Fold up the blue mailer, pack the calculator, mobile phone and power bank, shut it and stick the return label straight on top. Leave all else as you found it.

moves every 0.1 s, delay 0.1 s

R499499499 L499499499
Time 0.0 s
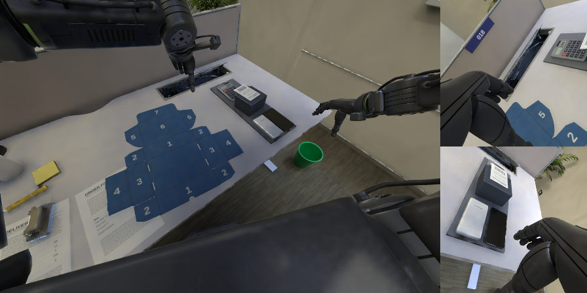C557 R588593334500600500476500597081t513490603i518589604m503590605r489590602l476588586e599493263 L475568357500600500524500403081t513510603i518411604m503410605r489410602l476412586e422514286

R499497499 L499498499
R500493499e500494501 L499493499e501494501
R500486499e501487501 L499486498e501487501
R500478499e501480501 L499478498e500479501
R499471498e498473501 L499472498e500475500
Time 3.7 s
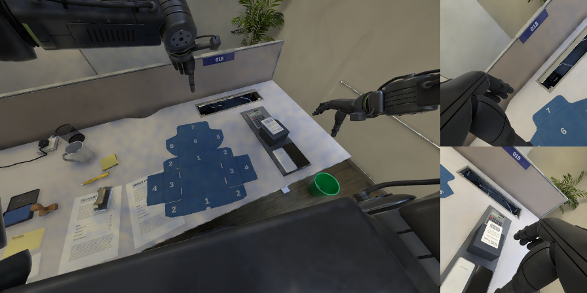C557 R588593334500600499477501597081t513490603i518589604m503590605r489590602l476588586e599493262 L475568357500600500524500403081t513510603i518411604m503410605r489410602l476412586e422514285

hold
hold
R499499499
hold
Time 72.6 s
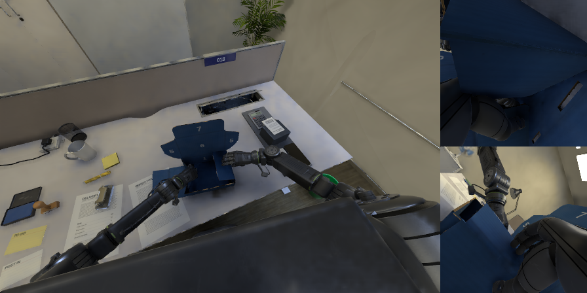C557 R509661328439578513421441483049t513510605i517573605m503569605r489570602l477572591e590609274 L461674325474572564407500463000t512467604i518456606m504458603r490461601l477459591e408616234

R495507500502499483500t500507499i500496500r500495500l500495500
R494508500502499481500t500496500m500500501r500499500l500499500
R493511499501499479500i500497499
R493514499499498479500t500494501i500497500
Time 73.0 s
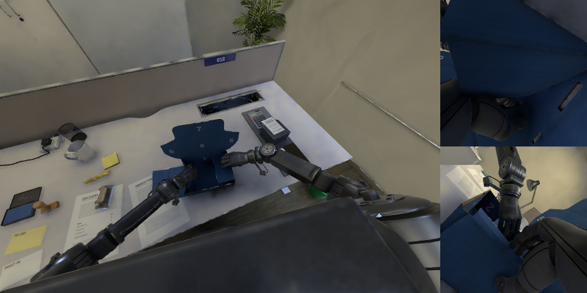C557 R508663328454588514412457480044t513513604i517570605m503569605r489568602l477569591e592605279 L460674325474572564407500463000t512467604i518456606m504458603r490461601l477459591e408616234

R495515500498498481500t500500501i500499500m500499500r500498500l500498500
R497515501498498484500t500501500i501497501r500499500l500499500
R499515501497499487500i501499500r500499500l500499500
R500515501496499490500t500502499i500497500m500498499r500496500l500496500
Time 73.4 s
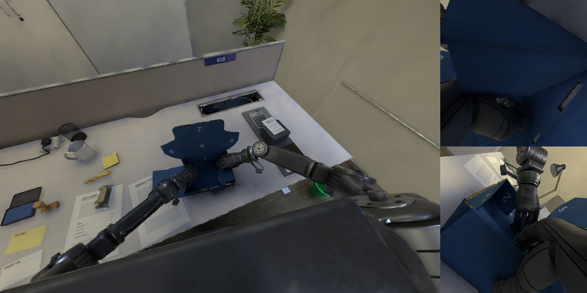C557 R507668328473596511405476478046t513511605i518569605m503569606r489567602l477569591e590603285 L461674325474572564407500463000t512467603i518456606m504458603r490461601l477459591e408616233

R500515501496499492500t500506499i500495500m500497499
R501514501497499492500i500495500r500499500
R502513501498499491500r500499500
R504513501500500487500
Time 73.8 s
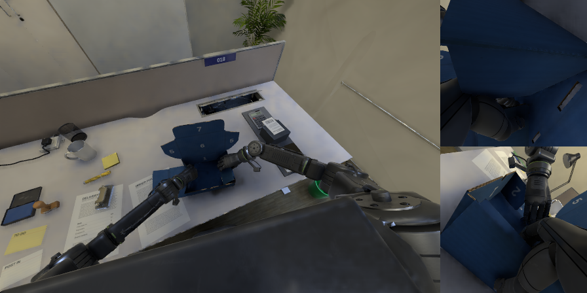C557 R507671328481598507404483478044t513513604i518570605m503569604r489567602l477565591e587603288 L461674325474572564407500463000t512467603i518456606m504458603r490461602l477459591e409616234

R505512501501500484500r500499500
R507510501501500488500e498494509
R509510501500500495500r500499500
R510510502498500502500
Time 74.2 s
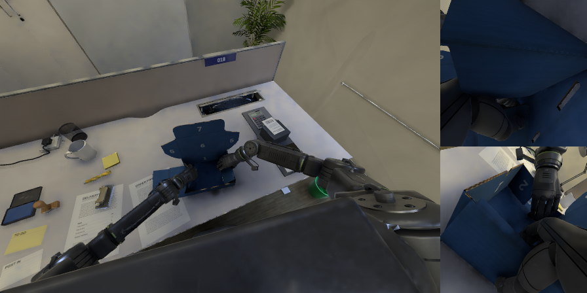C557 R508672329492599508403494477044t513515604i518572605m503572604r489568602l477565591e587602291 L461674325474572564407500463000t512467603i518456606m504458603r490461602l477459591e409616234

R511509502497500507500r501499500
R511508502497500509500r501499500
R512507502497501511500 Lt503472485i497523488r500503498
R511505502498501511500r500499500
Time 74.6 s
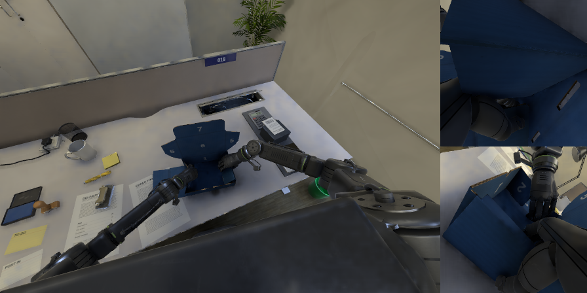C557 R510673329483598506404484477045t513516604i518574605m503574605r489572602l477566591e588603288 L461674325475572564407500463000t512467603i518456606m504458603r490461602l477459591e409616234

R509504502499501508500 Lt505470484i497521490
R507504501500501504500
R505503501
Rt500501500i500490500
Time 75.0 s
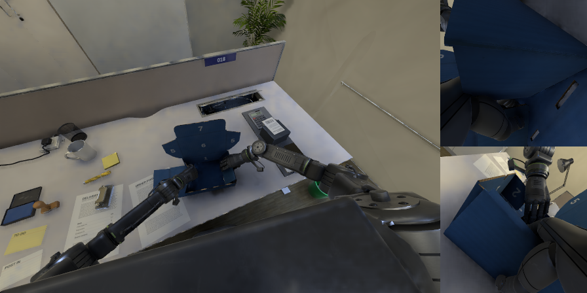C557 R511673329474596505406475478045t513517604i518575605m503574605r489573602l477567591e588604286 L461674325475573564407500463000t511467603i518456606m504458603r490460601l477459591e409616234

Rt500502500i500489500
R501500500500500500500t500503500m500491500 L501500500500500500500
Rt500504500i500488500
Rt500505499i500488500m500491499
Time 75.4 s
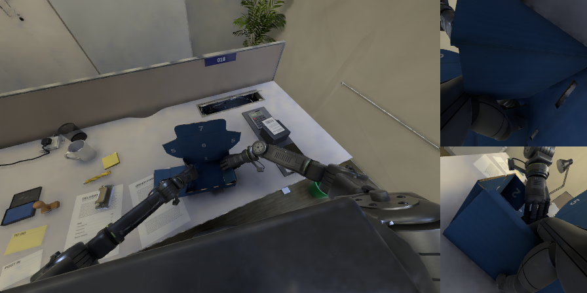C557 R511673328474596505406475478042t513517604i518572605m503572606r489571602l477566591e588604286 L462674324475574563407499463000t511467604i518457606m504458603r489460602l477459591e408616234

R501501500t501507499r500498500
Rt501509498r500498500
Rt501511498i499490499r500497500
R502501500501500500500t501512497 L498503500
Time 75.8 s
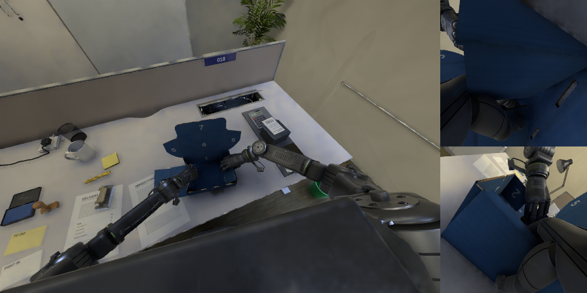C557 R511673328474596505406475478041t513517604i518571605m503570605r489569602l477565591e588604285 L462674324475573563407500463000t511467604i518457606m504458603r489460602l477459591e408616234

R504502500504501499500t501513497i499489499 L496506500503501501500
R506503500508503497500t501514497i500489499m500493499r500498500 L494509500505501502500
R505503500510503495500i500487499r500497500
R504503500511503493500t501513497i500486499m501491499
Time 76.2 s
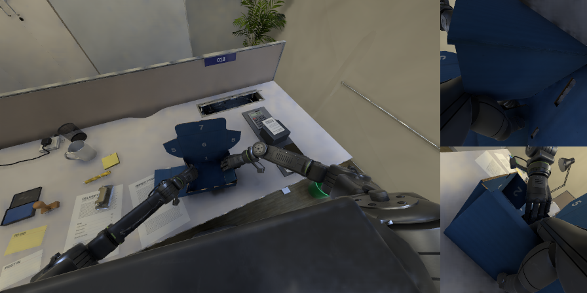C557 R511673329476596511405479478038t513521604i517572605m503571605r489570602l477565591e590604285 L461674325475572565407500464000t511467604i518457606m504458603r489459602l477458591e409616234

R502503499511502492500t502513497i500484499m501490499l500499500 L495509500
R502503499512502492500t502513496r501496500
R502503499512501492500t502514496i500482498m500489498r501496500
R502503500511501493500t501515495r501496500
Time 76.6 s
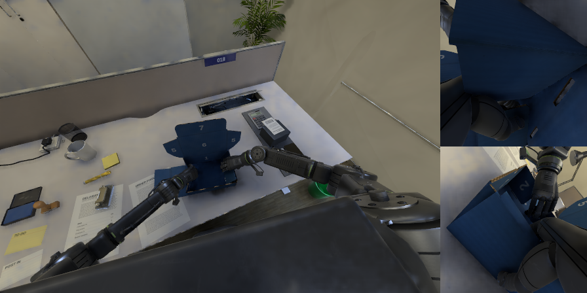C557 R511673329484596524403489478037t513522604i517572605m503571605r490568602l477564591e592602285 L461674325475573564407500464000t511467603i518457606m504458603r489459602l477458591e408616234

R502503500508501495500t501516495i500481498m500489498r500496499
Rt501517494r500496499
Rt501519494i500481498
Rt501520493i500480498m500489498r500496500
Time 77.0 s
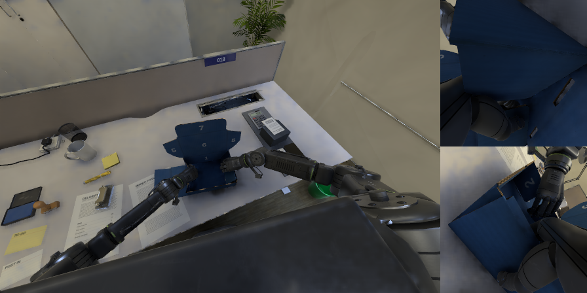C557 R511673329486594530403493478036t513522604i517571605m503570605r490566602l477564591e593601284 L461674325475573564407500464000t511467603i518457606m504458603r489459602l477458591e408616234

Rt501521493
Rt502522492i500479497
R504504502497500500500
R504504503492499503500m501489498
R504504503488499506500
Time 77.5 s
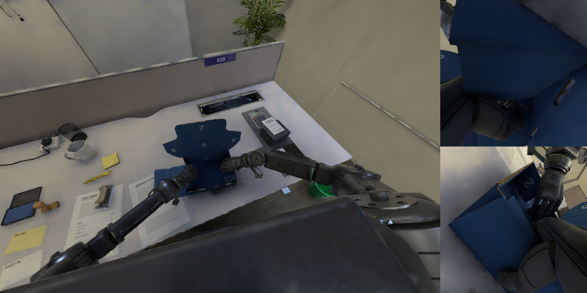C557 R511673329484595527403491477035t513522604i517570605m503569605r489566602l477564591e593601285 L461674325475573564407500464000t511467603i518457606m504458603r489459602l477458591e408616234

R504504503486499508500
R504503503486499509500
R504503503486498509500
R503503502491499506500t502519493m500488497
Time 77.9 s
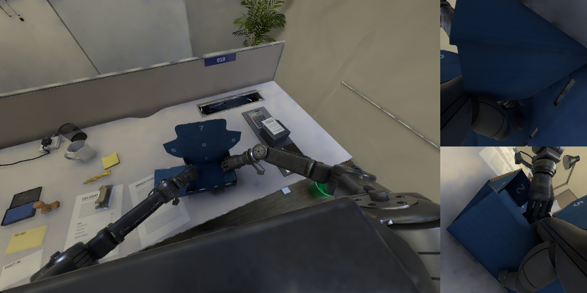C557 R512673329475596512405478478034t513524603i518571605m503570606r489568602l477564591e590603285 L461674325475573564407500464000t511467603i518457606m504458603r489459602l477458591e408616234

R501502501498500500500
R500502500504502495500
R500503500508502493500
R501503500510502492500
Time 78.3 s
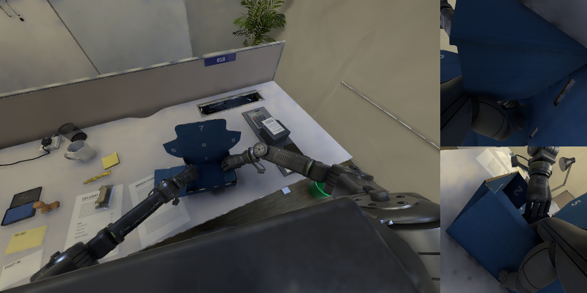C557 R511673329477596513404480478034t512524603i518570605m503570605r490568602l477564591e591603285 L461674325475573564407499464000t511467603i518457606m504458603r489459602l477458591e408616234

R501503499511502492500
R501503499511502493500e507493502
R501503499512501493500
R501503500509501494500
